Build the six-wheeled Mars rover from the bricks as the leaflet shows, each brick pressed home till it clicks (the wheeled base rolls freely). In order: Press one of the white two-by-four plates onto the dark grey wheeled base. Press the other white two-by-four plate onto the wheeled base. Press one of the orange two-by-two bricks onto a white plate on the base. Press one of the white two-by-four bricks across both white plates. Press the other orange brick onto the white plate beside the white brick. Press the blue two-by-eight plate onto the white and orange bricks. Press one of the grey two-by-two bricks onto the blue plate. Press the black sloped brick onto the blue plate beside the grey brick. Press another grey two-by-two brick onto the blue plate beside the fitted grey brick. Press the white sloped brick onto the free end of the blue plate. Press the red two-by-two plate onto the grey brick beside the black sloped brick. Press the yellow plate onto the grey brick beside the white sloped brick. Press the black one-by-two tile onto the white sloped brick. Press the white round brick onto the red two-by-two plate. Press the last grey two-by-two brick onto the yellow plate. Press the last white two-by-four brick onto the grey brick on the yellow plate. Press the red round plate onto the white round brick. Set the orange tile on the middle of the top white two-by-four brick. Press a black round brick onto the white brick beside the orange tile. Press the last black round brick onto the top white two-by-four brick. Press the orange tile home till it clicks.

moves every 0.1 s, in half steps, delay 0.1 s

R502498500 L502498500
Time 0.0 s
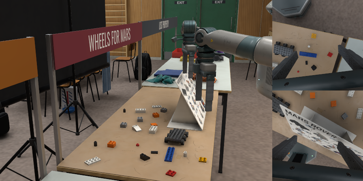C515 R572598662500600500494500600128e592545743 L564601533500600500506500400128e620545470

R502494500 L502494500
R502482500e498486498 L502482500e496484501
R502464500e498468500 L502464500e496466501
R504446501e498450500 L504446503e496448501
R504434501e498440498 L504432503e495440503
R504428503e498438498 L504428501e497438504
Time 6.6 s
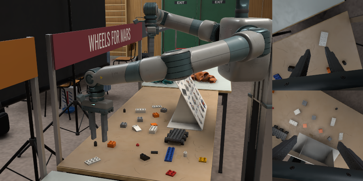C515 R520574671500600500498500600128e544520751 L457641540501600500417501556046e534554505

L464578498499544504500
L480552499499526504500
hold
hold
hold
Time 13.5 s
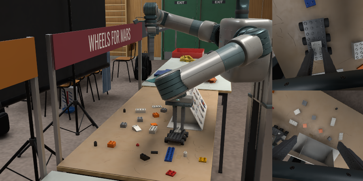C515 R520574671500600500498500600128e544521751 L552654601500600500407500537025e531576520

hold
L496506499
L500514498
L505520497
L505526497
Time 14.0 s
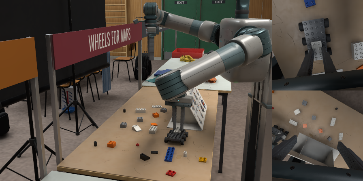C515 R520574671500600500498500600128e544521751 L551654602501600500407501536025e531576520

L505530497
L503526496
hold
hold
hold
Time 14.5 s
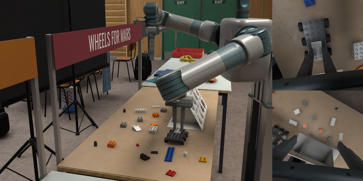C515 R521574671500600500498500600128e544521751 L551655602500600500407500536025e532576520

L503514494
L503502494500500500511
L503500496
L505500497
hold
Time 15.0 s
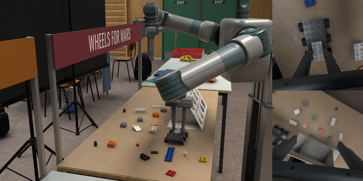C515 R520574671500600500498500600128e544521751 L551656601500600500407500536035e532577520

R506500501500500500460 L502492498
R505524507500500500460 L496474497
R507554517500498500460 L483456493
R512590540500498500460 L447448479
R518614564500496502460 L408454465
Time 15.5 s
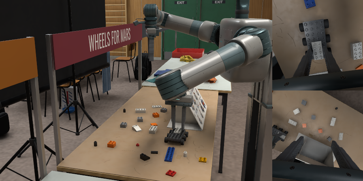C515 R521577672500600500498500600088e544523752 L550652601500600500407500536036e531574519

R525626585500494502475e569576576 L378466454
R530628594500494500500e583574580 L366478451500500500516
R531626600500494500500e591564575 L360484448
R531624602500492500500 L359488445
R530624604 L359490445
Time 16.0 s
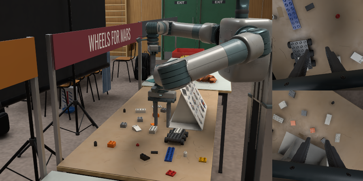C515 R525603689500600500494500600045e558538767 L527645592501600500407501536052e533563509

R530624604502492500500 L359490445e502476490
R530624604502492502500 L359490445e496480501
R531626602502492502500 L363490446e493480507
R529628598 L380488455
R528630589500494500500 L407488463
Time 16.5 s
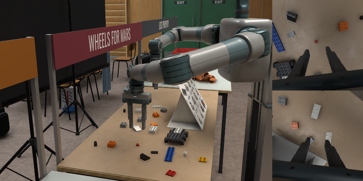C515 R530630711500600500488500599045e579549779 L497644581501600500407501536052e534558506

R521618570 L443490477
R517598547
R508560524502498502500
R505528509
hold
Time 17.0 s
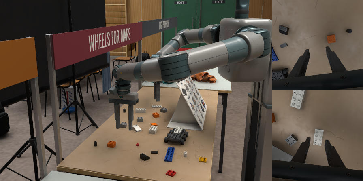C515 R534653725501600499485501599045e588554782 L484642576501600500407500536052e532556508

hold
R502498498
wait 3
R503496496
R503494496
hold
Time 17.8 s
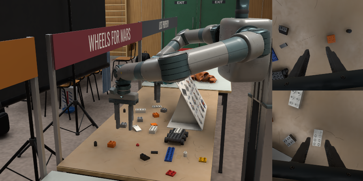C515 R534654725500600500485500599045e589554782 L484642576500600500407500536052e532556508

hold
R502498498
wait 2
R500514498
R500530498
R501544496500498500500
R501544496
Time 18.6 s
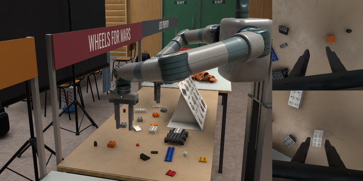C515 R534656725500600500485500599045e588555782 L484642576500600500407500536052e532556508

R502532498
hold
hold
hold
hold
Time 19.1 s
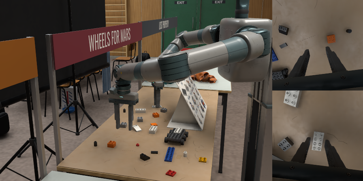C515 R534663725500600500484500599045e586557781 L484642576500600500407500536052e532556508

R502498498500500500483
hold
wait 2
R500500498
R500504498
R500506498
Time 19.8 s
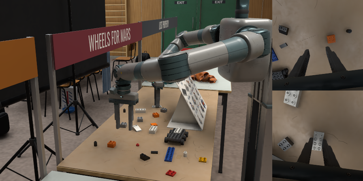C515 R534663725500600500484500599028e586557781 L484642576500600500407500536052e532556508

R502504498
R502504498500500500471
hold
hold
hold
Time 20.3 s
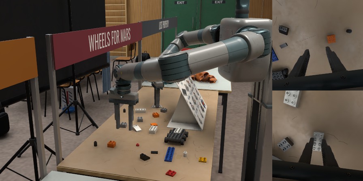C515 R534663725500600500484500599024e586558781 L484642576500600500407500536052e532556508

R501492492
R497472481500498500500
R491446452500494500500e467488489
R483426414500488500500
R480420381502482500500
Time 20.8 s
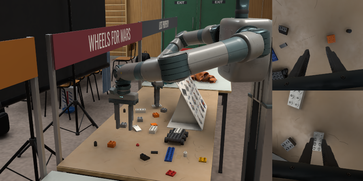C515 R533660722500600499483501599024e585557780 L484642576500600500407500536052e532556508

R479422363502478500500
R482424355500476500500
R487428352500472500500e374494424
R491430349500470500500
R495432349500468500500
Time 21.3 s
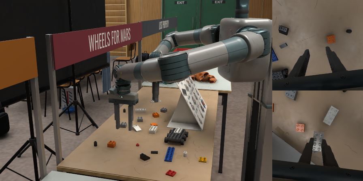C515 R529644695500600500468500595024e564557770 L484642576500600500407500536052e532556508

R500434348498466498500
R504438347498466498500
R508440347500464500500e385478369
R510444346500464500500
R514448344500462500500
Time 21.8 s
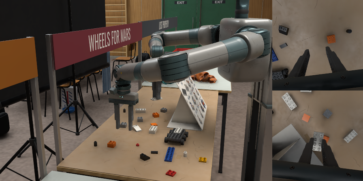C515 R529630663500600500446500584024e538554746 L484642576500600500407500536052e532556508

R518452345498462500500
R524458344498464500500
R527464342498464500500
R533474343500466500500e450486330
R537486342498466500500e464494330
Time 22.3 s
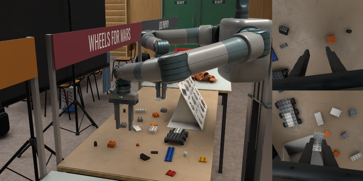C515 R532621630500600500425500567024e520549713 L484642576500600500407500536052e532556508

R541504344498468502500e475504336
R544528349498470502500
R543560365498472502500
R540590387498474500500
R533614418498478500500
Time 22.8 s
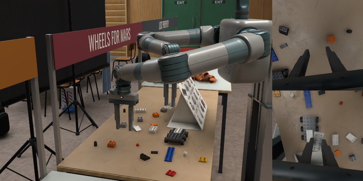C515 R541624598500600501412500548024e515551678 L484642576500600500407500536052e532557508

R522626451498482502500
R514614476498488502500
R507586493 L502498502
R502552500
R502524502
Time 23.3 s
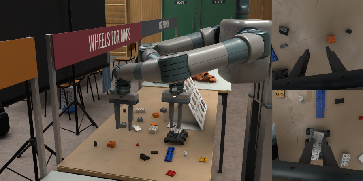C515 R545647586500600501407500536024e518566665 L484642576500600500407500536052e532557508

hold
hold
hold
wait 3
R503500505
hold
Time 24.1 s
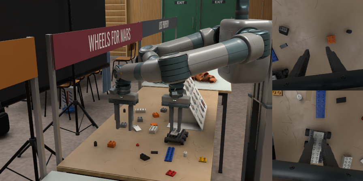C515 R545650586500600500407500536024e519568665 L484642576500600500407500536052e532557508

hold
R501498504
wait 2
R500512502
R500526500
R500532500
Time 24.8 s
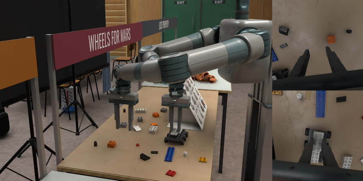C515 R545651587500600500407500536024e519568665 L484642576500600500407500536052e532557508

R502524500
R504508501
R508502501
hold
R506504501
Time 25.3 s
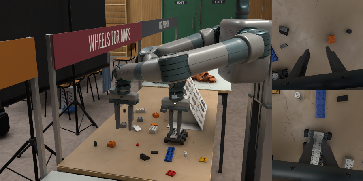C515 R545654586500600500407500536024e519571665 L484642576500600500407500536052e532557508

R504510503
R502520502
R501526504
R501530504
R501526504
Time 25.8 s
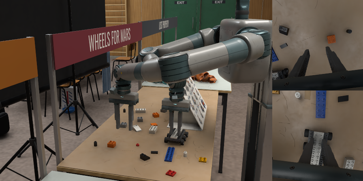C515 R545655586500600500407500536024e520571665 L484642576500600500407500536052e532557508

hold
hold
hold
hold
hold
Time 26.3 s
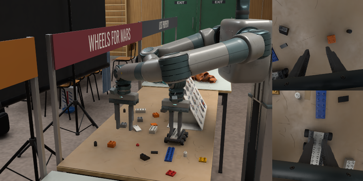C515 R545655586500600500407500536024e520571665 L484642576500600500407500536052e532557508

R503512507
R503500507502500500511
R503498507
hold
hold
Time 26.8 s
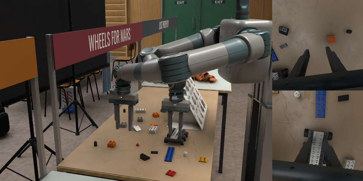C515 R545656586500600500407500536035e520571665 L484642576500600500407500536052e532557508

R502492502
R497476506498500500500
R484458512498502500500
R452452537498508500500
R421458567500516500500
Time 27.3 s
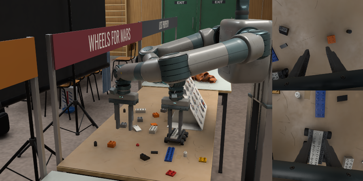C515 R545652587500600500407500537035e519569666 L484642576500600500407500536052e532557508

R405468592500524500500
R402476608500530500516
R411482618500534500500
R420486625500536500500
R435490633500538500500
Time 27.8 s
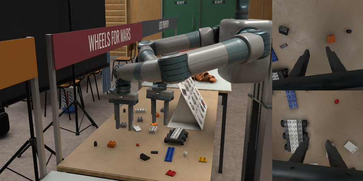C515 R526646605500600500414500552051e517562688 L484642576500600500407500536052e532557508

R450494640500540500500
R467496645502542500500
R481498647502542500500
R497500647502542500500
R511504648500540500500
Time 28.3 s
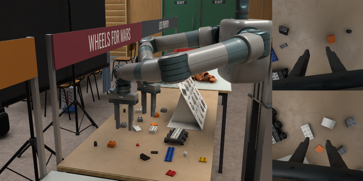C515 R515644634500600500433500574051e522560717 L484642576500600500407500536052e532557508

R530508646500538500500
R544514643500536500500
R558520637502534500500
R565528628502530498500
R561538601502522498500
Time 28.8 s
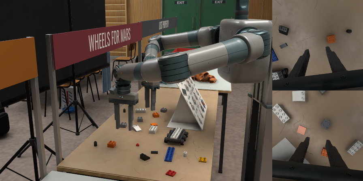C515 R520647664499600499456501590051e538560746 L484642576500600500407500536052e532557508

R549544573500516498500
R530534539
hold
hold
hold
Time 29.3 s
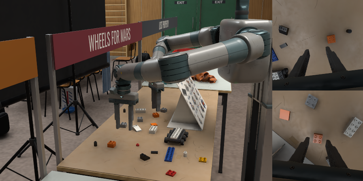C515 R529654679500600499467501594051e550563758 L484642576500600500407500536052e532557508

hold
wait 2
R500498498
R501498496
hold
hold
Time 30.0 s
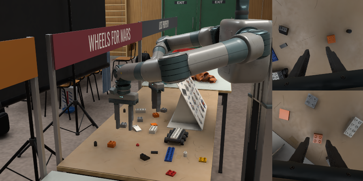C515 R529654679500600500467501594051e550564758 L484642576500600500407500536052e532557508

hold
R502516498
R504532499
R504546501
R502546500
R502534500502500502500
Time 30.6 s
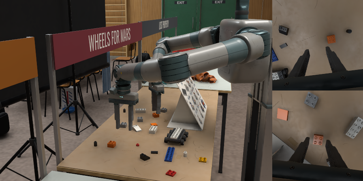C515 R529658679501600500467501594051e550566757 L484642576500600500407500536052e532557508

hold
hold
hold
hold
R502498498500500500460
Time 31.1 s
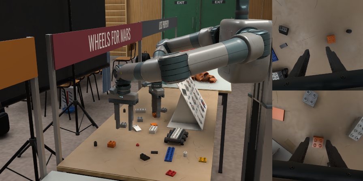C515 R529663679500600500467500594051e550569756 L484642576500600500407500536052e532557508

R502498498500500500460e494494497
R502498498500500500460
R502498500500500500490
R500486498500500500490
R495464493500498500490
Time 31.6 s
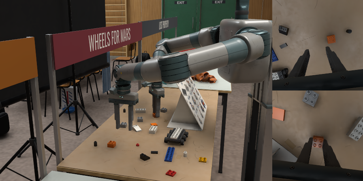C515 R529663679500600500467500594030e550568756 L484642576500600500407500536052e532557508

R480444471500494500500
R459434437500486500500
R444438404500480500500
R438448381500474500500
R444460370500470500500
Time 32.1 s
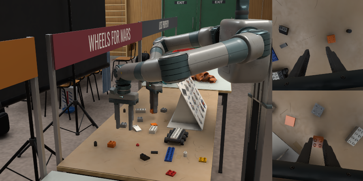C515 R524653670500600500461500592030e543564750 L484642576500600500407500536052e532557508

R453468361500466500500e415488373
R468474357500464502500e423492369
R480478355500462502500e432492366
R495484353498460502500e442498363
R509486354498460500500
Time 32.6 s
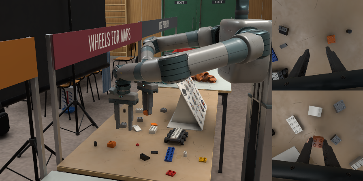C515 R514647642500600500440500580030e525561724 L484642576500600500407500536052e532557508

R525488356498460500500
R540490359500462502500
R556492363500462502500
R567496369500464502500
R580498375498466500500
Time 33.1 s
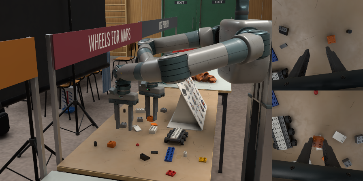C515 R520645611500600501419500559030e517561694 L484642576500600500407500536052e532557508

R591500383498468500500
R598504394498472500500
R597510410498478500500
R579518435498484500500
R550528465
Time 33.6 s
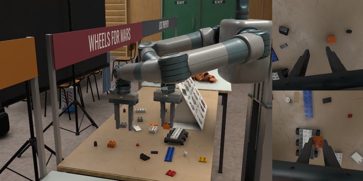C515 R538645587500600500408500540030e518564668 L484642576500600500407500536052e532557508

R522526487
hold
R502506500
hold
hold
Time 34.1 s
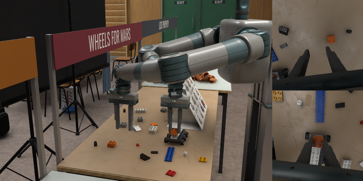C515 R544650582500600500407500536030e519568662 L484642576500600500407500536052e532557508

hold
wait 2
R501498504
hold
R501498504
hold
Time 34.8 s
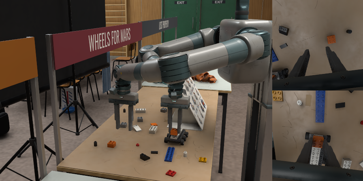C515 R544650582500600499407500536030e519568662 L484642576500600500407500536052e532557508

hold
R503508505
R505516505
R505518505
R502514502
R498506502
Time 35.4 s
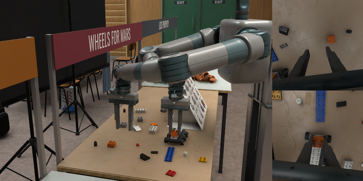C515 R544652583500600499407500536030e519569663 L484642576500600500407500536052e532557508

R495502503
R495502505
R497504506
R502508502
R504514503
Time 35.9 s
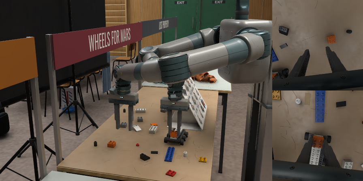C515 R544653583501600499407501536030e519569663 L484642576500600500407500536052e532557508

R504518503
R504518503
hold
R504516503
hold
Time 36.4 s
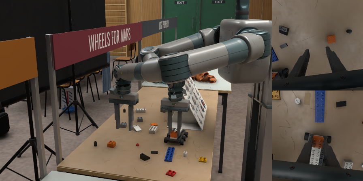C515 R544653583500600499407500536030e520570663 L484642576500600500407500536052e532557508

hold
hold
R504508503
R503500505500500500511
hold
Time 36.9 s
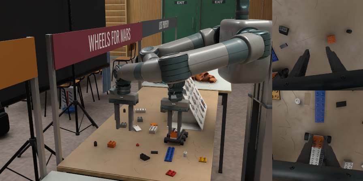C515 R544653583500600499407500536030e520570662 L484642576500600500407500536052e532557508

R504496503
hold
R502490500
R502472502
R499444504
